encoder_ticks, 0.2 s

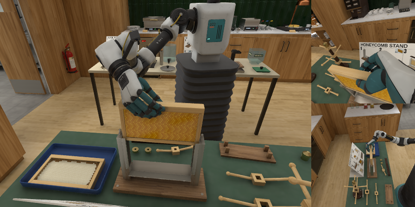R joints 36 43 89 75 -76 32, 583 -349 340, 10 75 -65, 99 -15 -2, 19, tips 15 29 124, 21 63 125, 4 63 126, -12 60 122, -27 59 110. Torso joints 414. Base. Camera 1013 -395 599, -86 7 -50, 9 100 -2
2462,2540,3064,2900,1182,2416,19,15,29,124,21,63,125,4,63,126,-12,60,122,-27,59,110,414,0,0,2048

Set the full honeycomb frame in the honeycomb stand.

2418,2548,3065,2922,1233,2388,4,17,62,110,20,44,118,5,52,121,-12,55,120,-27,57,109,415,0,0,2048
